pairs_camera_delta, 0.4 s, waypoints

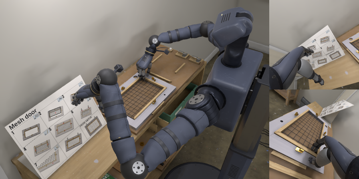R 65 -80 1656, 0 76 65, -62 51 -59, 26, tips 15 25 124, 24 66 125, 6 65 125, -10 41 62, -22 40 56. L -176 65 1110, 0 75 66, 85 34 -39, 96, tips 15 12 123, 21 -106 124, 4 -106 125, -13 -107 122, -28 -104 102. Base. Camera 1954, 0 -75 -66

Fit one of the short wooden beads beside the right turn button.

R: position x=+3 y=-3 z=+4 grip=-1 thumb thumb_x=+0 thumb_y=+1 thumb_z=+1 index index_x=+0 index_y=-1 index_z=+0 middle middle_x=+0 middle_y=+0 middle_z=+0 ring ring_x=+0 ring_y=+0 ring_z=+3 little little_x=+0 little_y=+0 little_z=+3 | L: position x=+0 y=+0 z=+0 | base forward=+0 left=+0 turn_left=+0.0
